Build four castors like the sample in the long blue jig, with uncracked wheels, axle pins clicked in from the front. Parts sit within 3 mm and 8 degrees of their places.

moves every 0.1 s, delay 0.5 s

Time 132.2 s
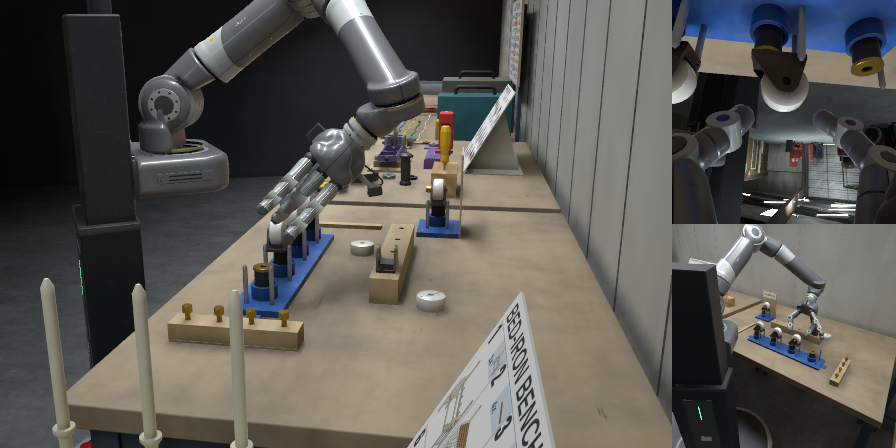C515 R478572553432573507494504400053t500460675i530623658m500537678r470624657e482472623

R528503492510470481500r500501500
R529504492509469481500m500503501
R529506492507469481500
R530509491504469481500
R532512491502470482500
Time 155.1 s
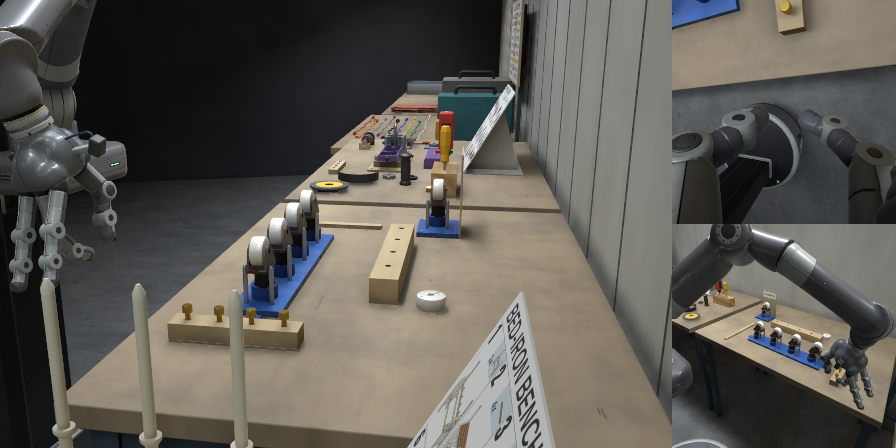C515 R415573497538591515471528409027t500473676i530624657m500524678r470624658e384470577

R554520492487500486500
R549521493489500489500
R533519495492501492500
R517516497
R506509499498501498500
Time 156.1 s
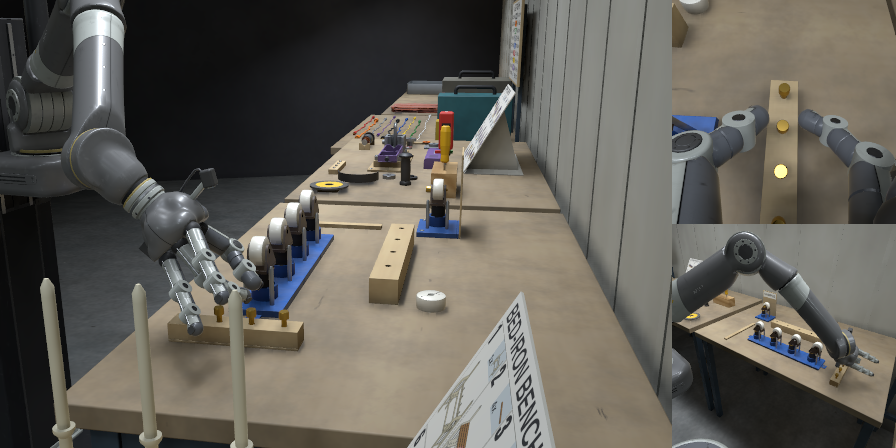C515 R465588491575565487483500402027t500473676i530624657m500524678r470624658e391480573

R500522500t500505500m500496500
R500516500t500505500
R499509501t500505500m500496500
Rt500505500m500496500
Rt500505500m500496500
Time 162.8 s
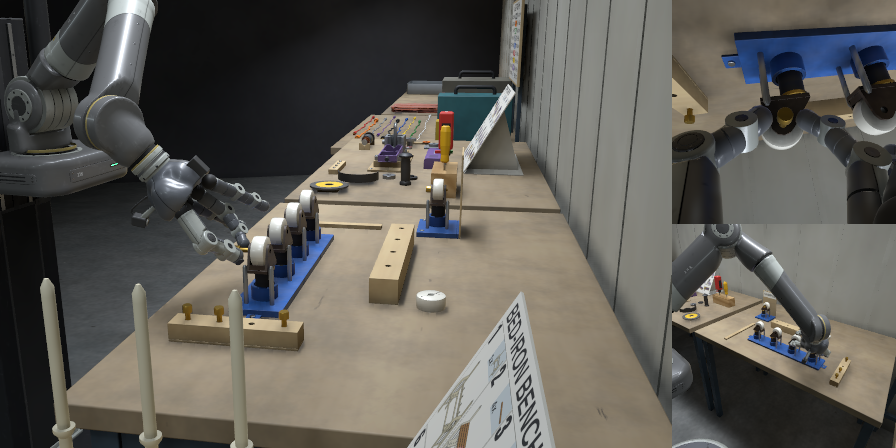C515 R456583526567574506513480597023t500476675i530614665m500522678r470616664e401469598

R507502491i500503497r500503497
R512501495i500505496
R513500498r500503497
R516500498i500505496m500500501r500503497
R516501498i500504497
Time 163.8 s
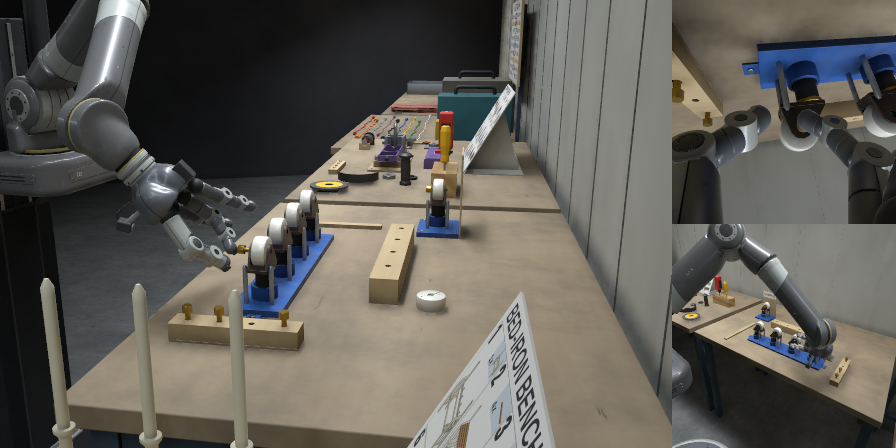C515 R453584521567574507512480597025t500475676i530624658m500523677r470619662e401472594

Rm500498501
R509501499
R511501499r500506495
R511502499
Rm500497501
Rr500505496
Rr500505496
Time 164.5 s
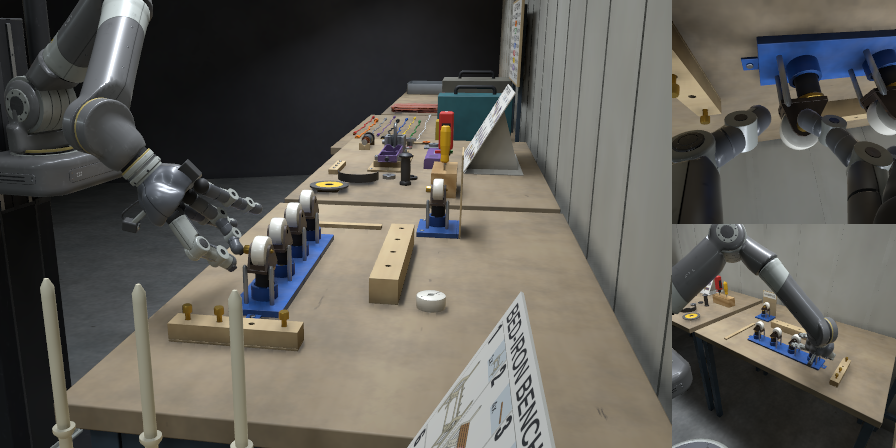C515 R455584521567574507512480597025t500475676i530623659m500523678r470616665e402473594

R509502500m500496501r500505496
R500502501r500504496
R492500502499501500500
R490489500495497500500
R492477496490491499500t500498500m500502500
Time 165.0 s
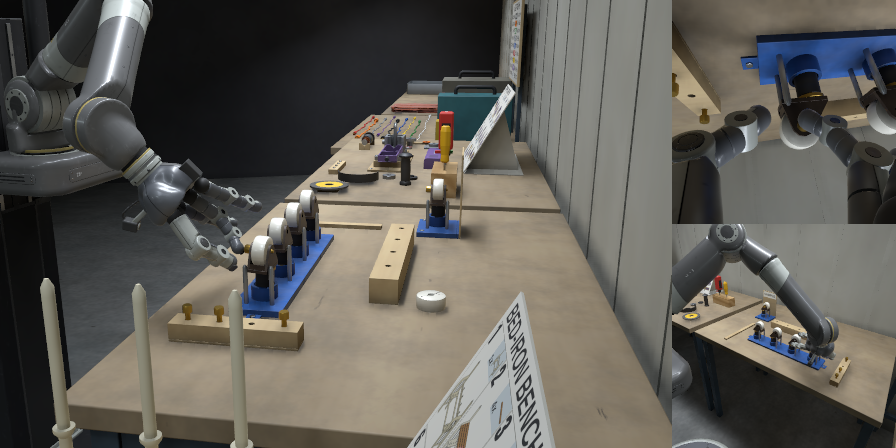C515 R455583520567574507512480597025t500475676i530623659m500524678r470620662e402473594

R496478491482483498500m500504499
R499487487474476497500
R500493486471473497500
R500494487470472498500
R500494488470473498500
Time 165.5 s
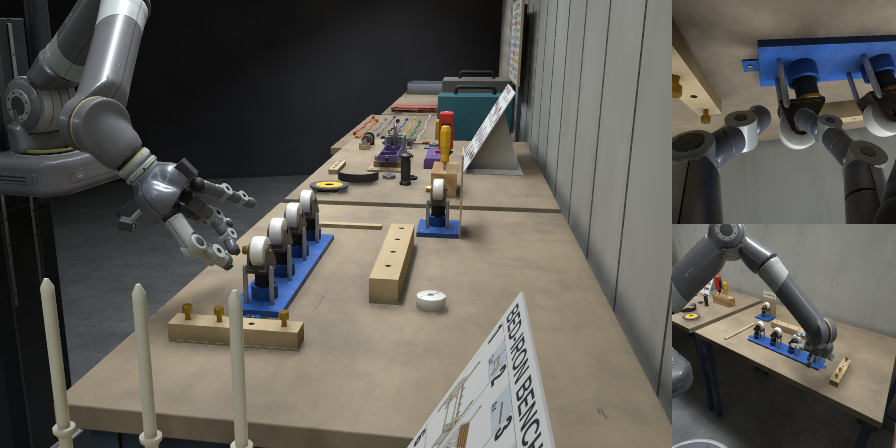C515 R452580521567574506508485599022t500475676i530623659m500520679r470624657e398469595

R500494490470473498500
R500495490470473499500
R500495490470473499500
R500496490470474500500
R500496490470474500500
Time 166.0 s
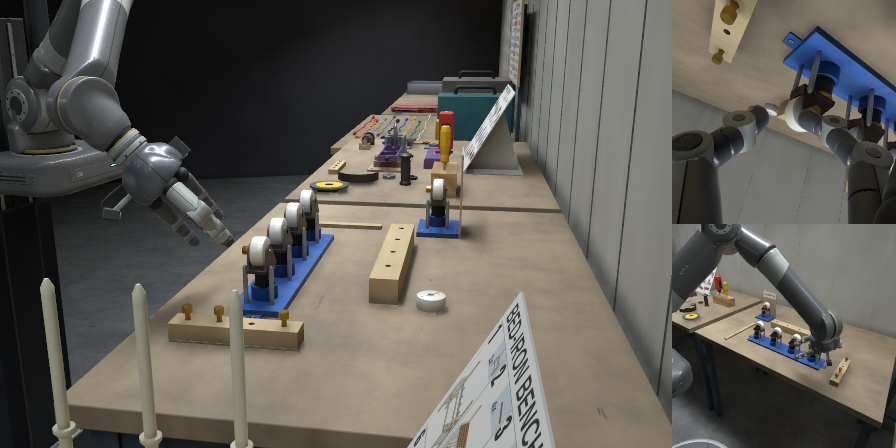C515 R451574514569572501462535586027t500473676i530623659m500524678r470625657e393466592

R500496490469474500500e495500496
R500497490469474500500e496500496
R500498490469474501500
R500500489469474502500
R500505489469475502500
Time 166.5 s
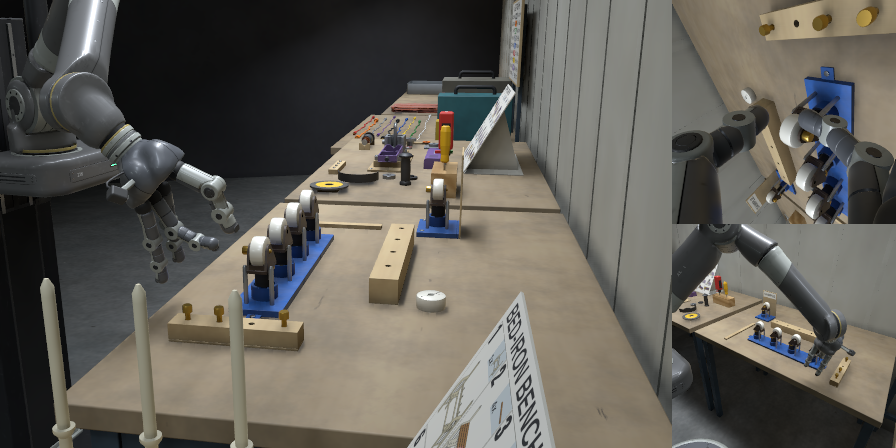C515 R452571508571570497433569526028t500473676i530623659m500524678r470625657e388464588

R500510489469475502500
R500516489468475503500
R499521487468475503500
R500525487470477503500
R500527487473479503500
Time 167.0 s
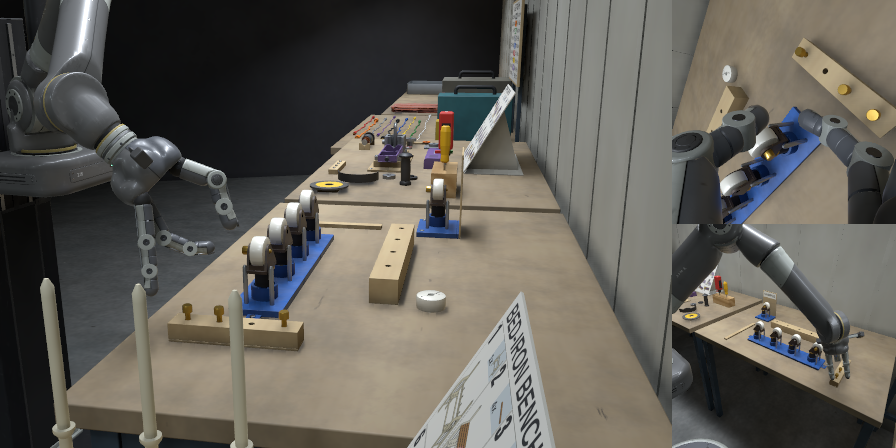C515 R452570502573568492438561450028t500473676i530623659m500524678r470625657e386465585

R500525491481486502500
R500519495490493501500
R499510499
R500503500499500500500
hold
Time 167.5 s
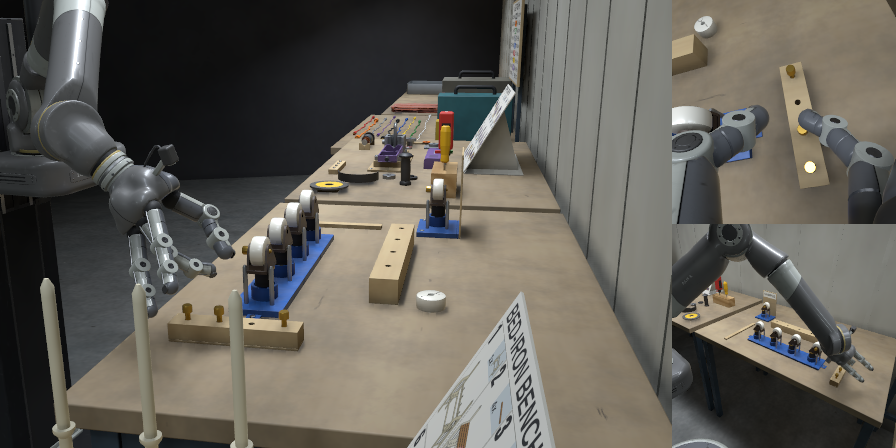C515 R452581495575565488472514405028t500473676i530623659m500524678r470625657e385472575

hold
R500510501
R500520502t500505500i500502498m500496500
R500522501t500506500m500495500
R499516500m500495500
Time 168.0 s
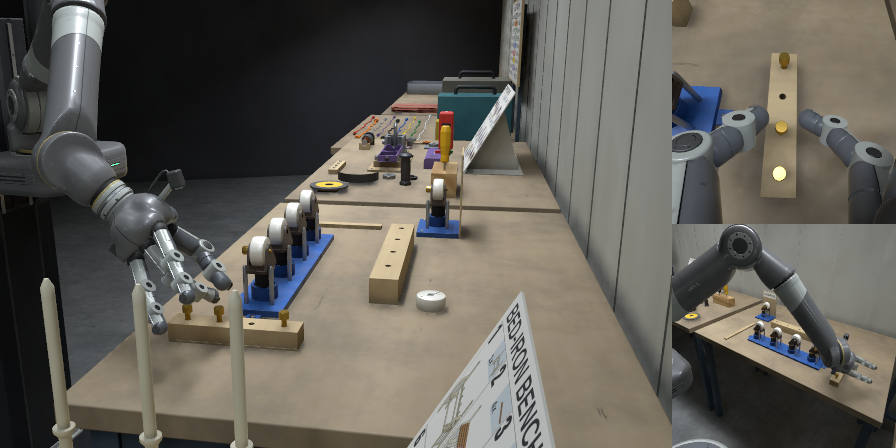C515 R452588493575564486482500402028t500473676i530623659m500524678r470625657e386476573

R499508501t500506500m500495500
R500502500t500506500m500495500
Rt500505500m500495500
Rt500501500m500499500
Rt500508496i500501499m500487494r500497503
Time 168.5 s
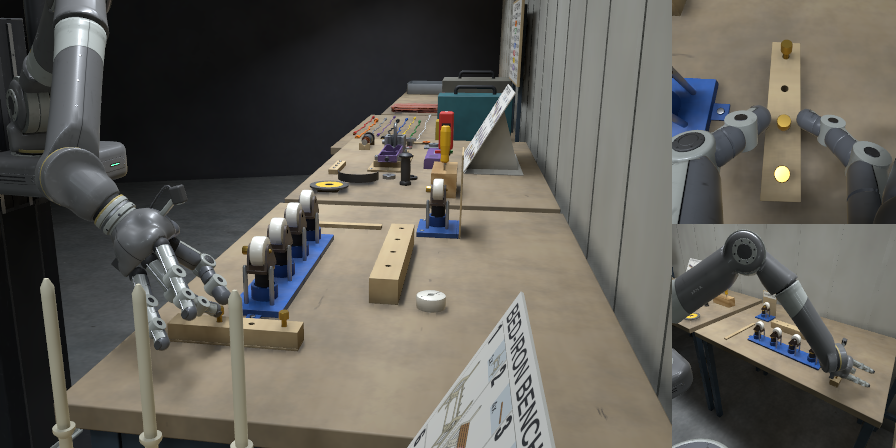C515 R452596493575564486482500402020t500477676i530622659m500521678r470625657e387480570

Rt500516493i500497502m500475488r500493506
R500499501t500521490i500493505m500468483r500493506
R500491500i500492506r500492506
R500482500t500521490i500495504m500469484r500492506
R500475500i500498501r500492506
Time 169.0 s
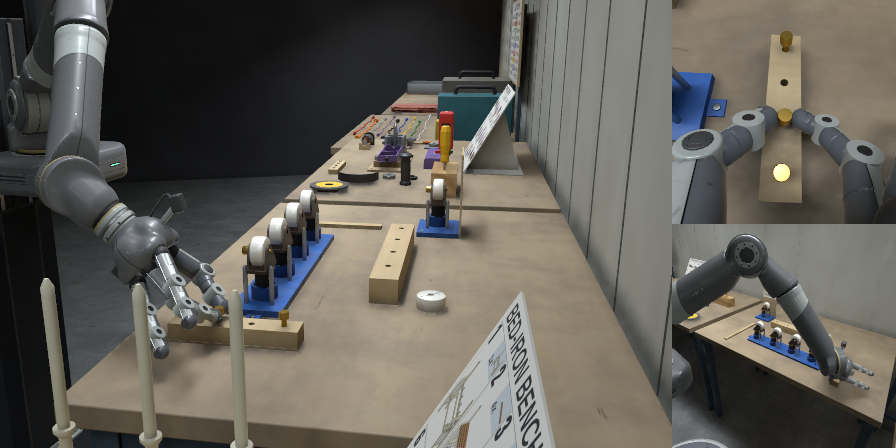C515 R452597493575564486482500402012t500482676i530622659m500517679r470624657e387480569

R500472502501501500500r500492505
R500468509508505499500r500492505
R500466518515511498500i500502498r500492505
R500469526523517497500r500492505
R500474530530522497500
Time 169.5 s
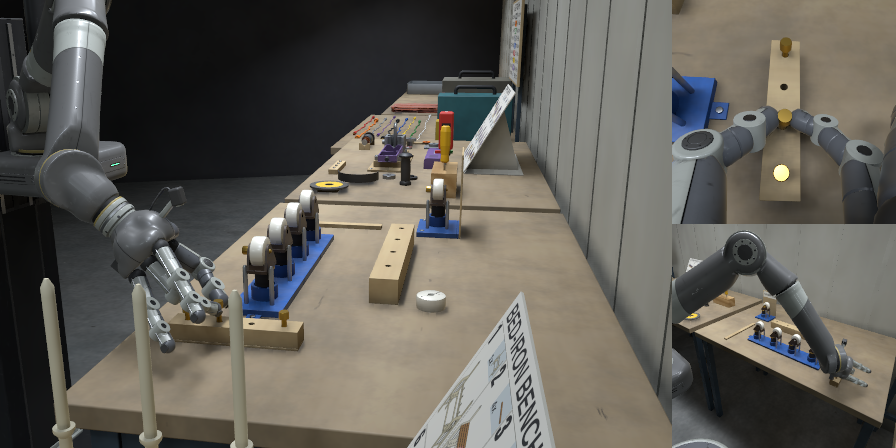C515 R452592493575564486482500402008t500484675i530609670m500515677r470613666e386476572

R500481530533525497500
R500486528533525497500
R500491527533525498500
R500494525533525498500
R500499524532525499500e505494516
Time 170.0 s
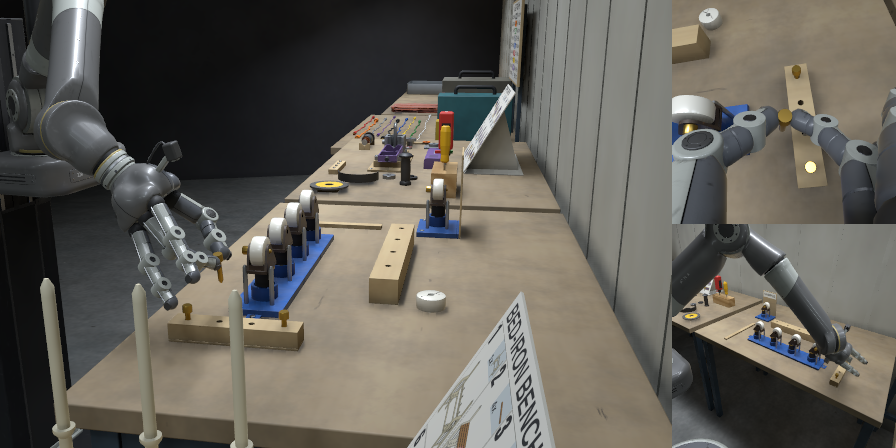C515 R452575502575565488463527411008t500484675i530602674m500515677r470601674e383464584

R500504523532526499500
R501505523532526499500
R499505523531526500500
R499504523531526501500
R500504524532527501500
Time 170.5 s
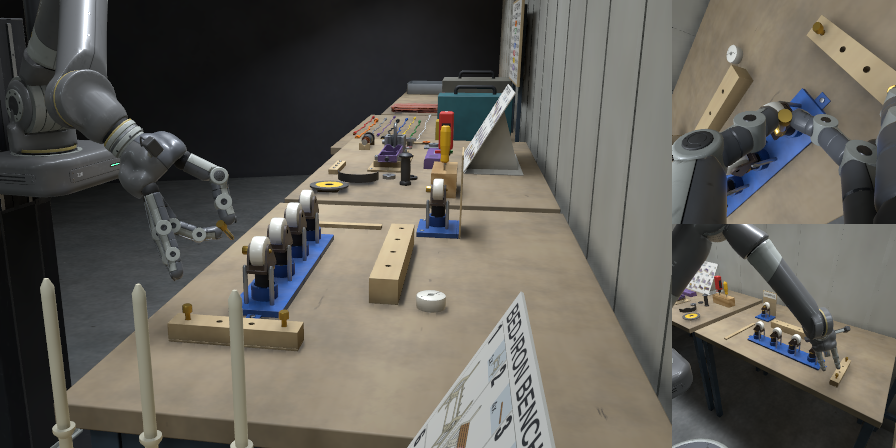C515 R451569517573568494434569470008t500484675i530602674m500515677r470599675e383457595

R500505523532527501500
R500505524531527502500
R500505525530527502500
R500505526531527503500
R500506527531527503500
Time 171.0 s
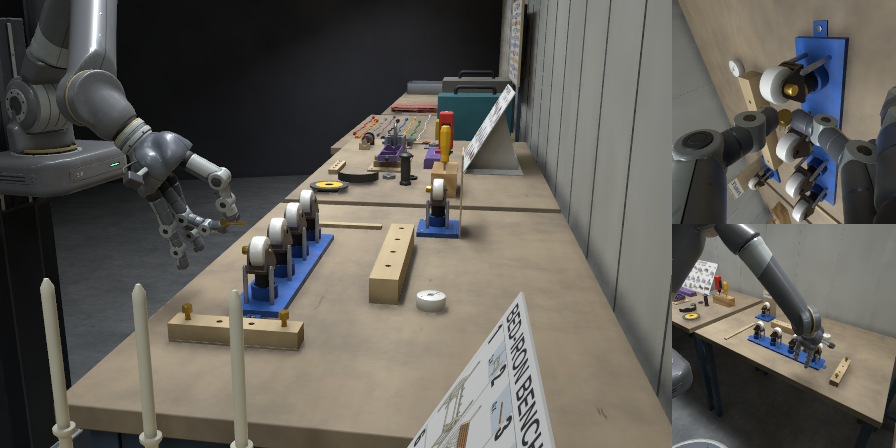C515 R451572530571570499438563546008t500484675i530602674m500515677r470599675e384455601

R500507528530527503500
R500509531528526504500
R499512530525523504500
R499516520517515503500
R500517509508507501500
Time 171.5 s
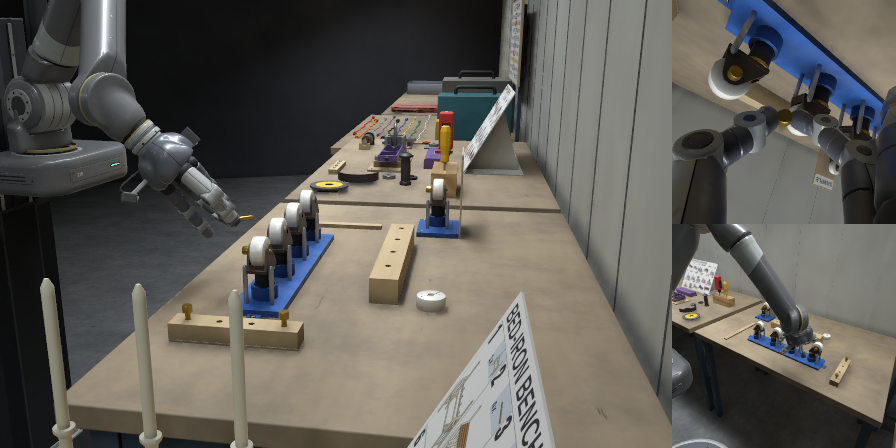C515 R451575544569572505476517596008t500484675i530602674m500515677r470599675e385453608

R500511503
hold
hold
hold
R506500498500499500500
